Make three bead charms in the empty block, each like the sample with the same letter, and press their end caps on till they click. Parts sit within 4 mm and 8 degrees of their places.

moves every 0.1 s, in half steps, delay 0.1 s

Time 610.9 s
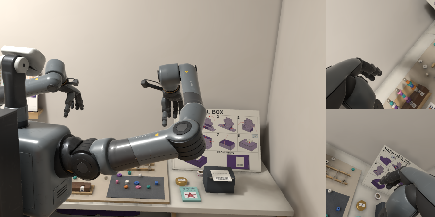C516 R509614597500600501526499596096t517487622i529606624m506607625r482607621e519595491 L406625641500600499474499403096t517513622i529394623m506393625r482393621e316613603

hold
R500498500 L500498500
R500490500e500492500 L500492500e500492500
R500482500e500482500 L500482500e500482500
R498474499e500472500 L498472499e498472499
R498466499e500466500 L498466499e498466499
R500458500e500460500 L500458500e500460500
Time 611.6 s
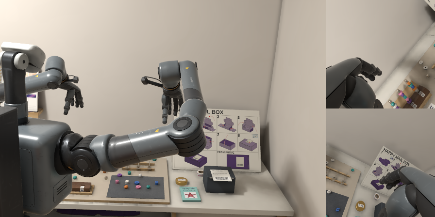C516 R509609597500600501526499596096t517487622i529606624m506607625r482607621e519589491 L406621641500600499474499403096t517513622i529394623m506393625r482393621e316607603

R500450500e498452499 L500452500e502456501
R500450500e498452499 L500450500e502456501
R500454500e498456499 L500454500e502458501
R500462500e500462500 L500460500e500462500
R500464500e500462500 L500462500e500462500
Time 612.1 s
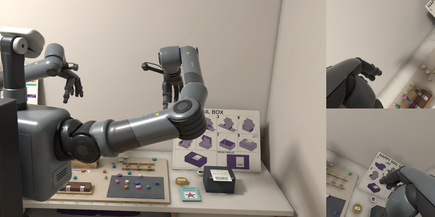C516 R509596597500600501526499596096t517487622i529606624m506607625r482607621e518577491 L406608641500600499474499403096t517513622i529394623m506393625r482393621e317595603

R500464500e500462500 L500464500e498462499
R500460500e500460500 L501462498e500462500
R500460500e500462500 L498460499e500460500
R500462500e500464500 L498462499e500462500
R500464500e500464500 L500464500e500464500
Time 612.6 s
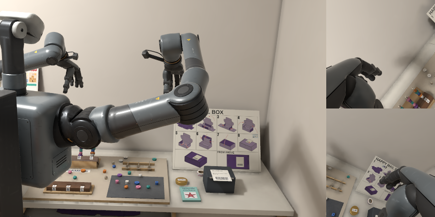C516 R509586597500600501526499596096t517487622i529606624m506607625r482607621e518566491 L406597641500600499474499403096t517513622i529394623m506393625r482393621e317585603

R500462500e500462500 L500462500e502462501
R500462500e500462500 L500462500e500462500
R498462499e500462500 L500462500e500462500
R498462499e500462500 L500462500e500462500
R500462500e500464500 L500462500e500462500
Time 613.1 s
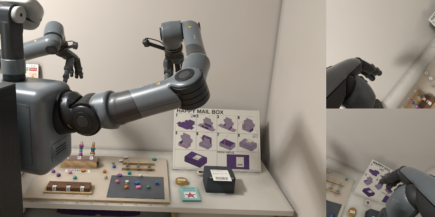C516 R509576597500600501526499596096t517487622i529606624m506607625r482607621e518556491 L406587641500600499474499403096t517513622i529394623m506393625r482393621e317574603

R500466500e500466500 L500466500e500466500
R500466500e501466498 L500468500e500468500
R500462500e501462498 L500462500e500464500
R500458500e500460500 L499458497e500458500
R501462498e500464500 L499462497e500460500
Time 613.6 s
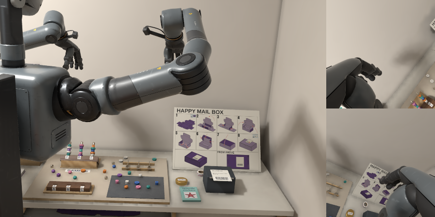C516 R509566598500600501526499596096t517487622i529606624m506607625r482607621e518545491 L406577641500600499474499403096t517513622i529394623m506393625r482393621e317564603

R499466497e501466498 L500466500e500464500
R500464500e500462500 L500462500e500464500
R499462502e500462500 L500462500e500462500
R500462500e500464500 L500464500e500464500
R500464500e500464500 L500464500e500464500
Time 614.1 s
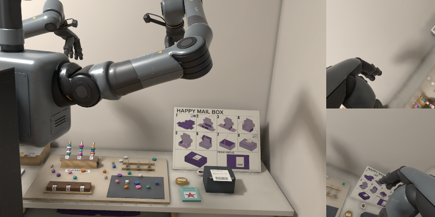C516 R509555597500600501526499596096t517487622i529606624m506607625r482607621e518535491 L406567641500600499474499403096t517513622i529394623m506393625r482393621e317554603

R500464500e500464500 L500462500e500464500
R498464499e500464500 L500464500e500464500
R500468500e503468499 L500468500e498466499
R500474500e504474500 L500476500e496468499
R500484500e503482499 L500484500e496478499
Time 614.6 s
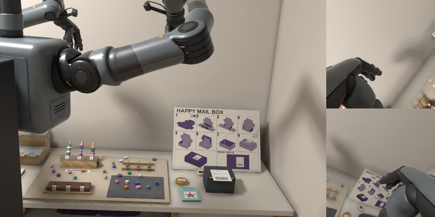C516 R509546597500600501527499596096t517487622i529606624m506607625r482607621e519526491 L406557641500600499474499403096t517513622i529394623m506393625r482393621e316545603

R500494500
R500498500 L498498499
hold
hold
L500498500
hold
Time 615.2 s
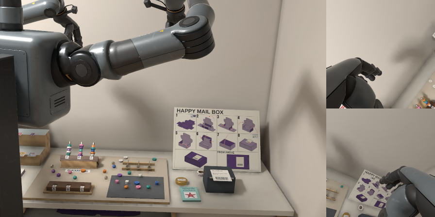C516 R509545597500600501526499596096t517487622i529606624m506607625r482607621e519525491 L406556641500600499474499403096t517513622i529394623m506393625r482393621e316543603

B493500500
B480500499
B465500497
B453500496
B447500495
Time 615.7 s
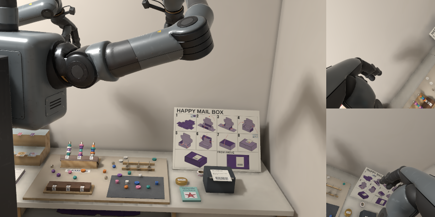C516 R507546586500600500527500596096t517487622i529606623m506607625r482607621e515525477 L404557630500600498474498404096t517513622i529394623m506393625r482393621e313543590

B448500495
B455500495
B466500497
B482500499
B497500497
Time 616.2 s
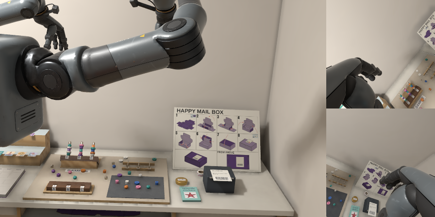C516 R501544560501600501528499596096t517487622i529606623m506607625r482607621e509525455 L399555605500600500472500404096t517513622i529394623m506393625r482393621e309543571

B506500490
B509500479
R503500497 L503500499 B512500467
B515500457
L505496493 B519499448
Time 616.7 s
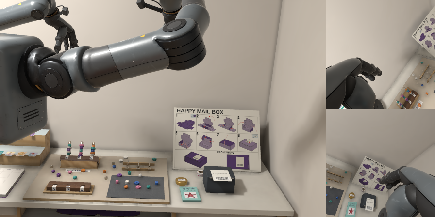C516 R511545555501600501537499593096t517487622i529606623m506607625r482607621e509526449 L413556610500600499464499407096t517513622i529394623m506393625r482393621e320543582

L506500500 B522499440
B524499434
R503502503 B526498429
B528498424
B529498421
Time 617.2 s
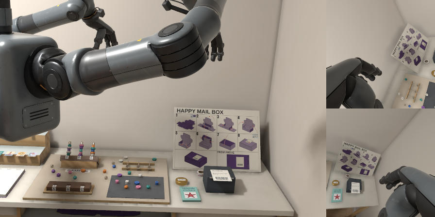C516 R535545533501600500559499581096t517487622i529606623m506607625r482607621e506527430 L454556611500600499441499419096t517513622i529394623m506393625r482393621e357543607

L502498494 B529498422
B528498421
B528498423
B527498427
B525498433
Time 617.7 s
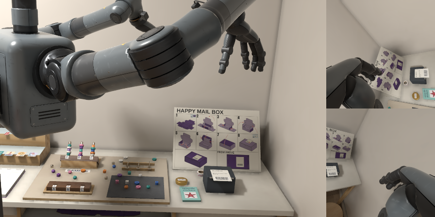C516 R554545499501600500580499560096t517487622i529606623m506607625r482607621e496527410 L500556597499600499420499440096t517513622i529394623m506393625r482393621e405543622

B523498439
B520499446
B517499455
R497498501 L496498500 B514499464
R497498503 L495498502 B510499473
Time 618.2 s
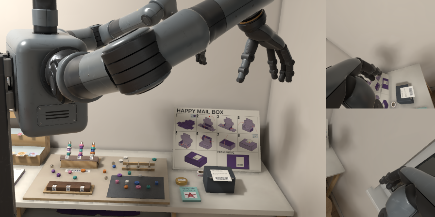C516 R561545475501600500590499543096t517487622i529606623m506607625r482607621e487526398 L527556581499600500410499456096t517513622i529394623m506393625r482393621e439543625

R497498503 B506499484
R496498505 L494498504
hold
hold
hold
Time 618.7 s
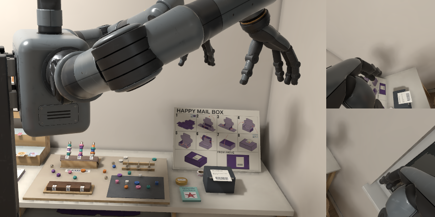C516 R561545472501600500591499541096t517487622i529606623m506607625r482607621e485525397 L530556579499600500409499459096t517513622i529394623m506393625r482393621e443543625

hold
hold
R501500498
hold
hold
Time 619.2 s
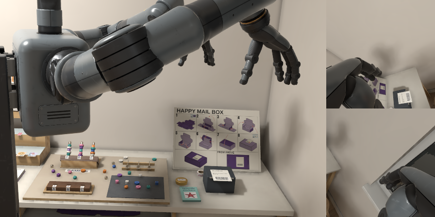C516 R561545472501600500591499541096t517487622i529606623m506607625r482607621e485526397 L530556579499600500409499459096t517513622i529394623m506393625r482393621e443543625

hold
B500500500
Lm500508500r500502501
Lm500530495r502525501
Li500501500m500553475r505554485
Lm500552455r505559459
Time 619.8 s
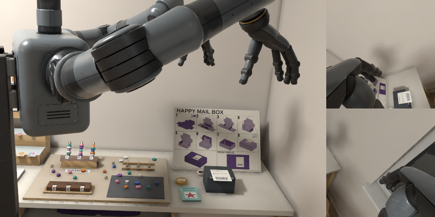C516 R561545472501600500591499541096t517487622i529606623m506607625r482607621e485526397 L530556579499600500409499459092t517513622i529394624m506414622r483408623e444543625

Lm500531457r502539447
Lm500510475
hold
Lm500500498r500500495
L499506504t500497501i499508502m500500499
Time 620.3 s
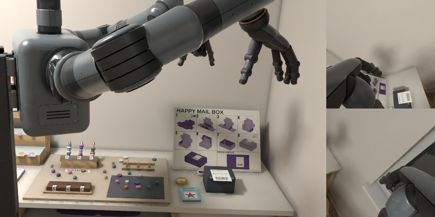C516 R561545472501600500591499541096t517487622i529606623m506607625r482607621e485526397 L530556579499600500409499459071t517513622i529395624m506456576r487460568e443543625

L492526516t500492502i499514502
L484550530498498499500t500488501i499515498
L479570543498496499500t500489501i499511495
L475584553497496501500t500490498i500510489
L472590554497496501500t500489492i499511487
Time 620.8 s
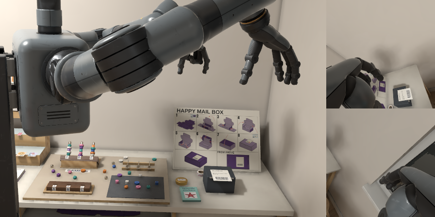C516 R561545472501600500591499541096t517487622i529606623m506607625r482607621e485526397 L526568586500600499410499457049t517500624i527413621m506456575r487460567e432550629

L472590554498496499500t500487485i499511489
L473588552498496499500t500489486i499510494
L475588553497496501500t500491491i499509498e434512509
L475588553496496500500t500490497i499511500e438506506
L474590554t500489499i500505500
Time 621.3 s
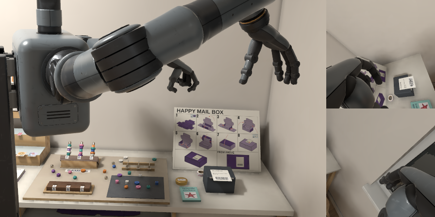C516 R561545472501600500591499541096t517487622i529606623m506607625r482607621e485526397 L519593601499600496411498454023t517483608i526431609m506456575r487460567e414555632

L474590554498496499500t500489500i500505500
L474588554498496499500i500503500
L474590554498496499500t500503499i500504499
L473590552498496499500t501495497i499512495m500500497r500500497
L475588553498496499500t500500499i500500501m500501500r500501500
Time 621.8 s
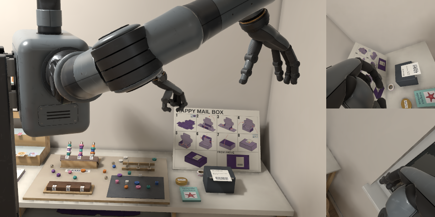C516 R561545472501600500591499541096t517487622i529606623m506607625r482607621e485526397 L511618616500600494413497451009t517473607i525438608m506456575r487460567e402559631

L474588554497496501500t500498501i500497502m500500501r500500501
L474590554497496501500t499501501i500497502m500500501r500500501e481518495
L474590554498496499500t499499501i500498500e485520494
L475588553498496499500t500499500
L475590553498496499500
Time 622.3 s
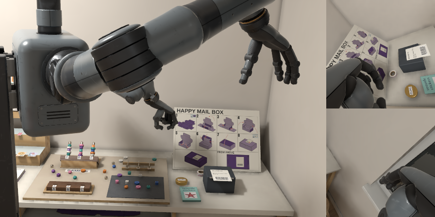C516 R561545472501600500591499541096t517487622i529606623m506607625r482607621e485526397 L504642631499600492415495448006t517470608i525439609m506456575r487460566e397565630

L474590554498496499500
L474588554498496499500
L474588554498496499500
L474590554498496499500
L474588554498496499500
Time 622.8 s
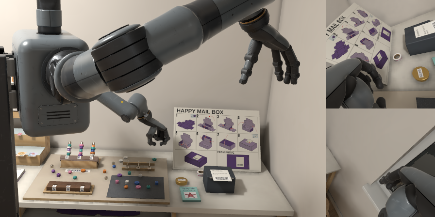C516 R561545472501600500591499541096t517487622i529606623m506607625r482607621e485526397 L497667645499599489416494446006t517470608i525438609m506456575r487460566e398576626

L476582551498496499500
L482566540501496498500
L488546530501496498500
L492524514
hold
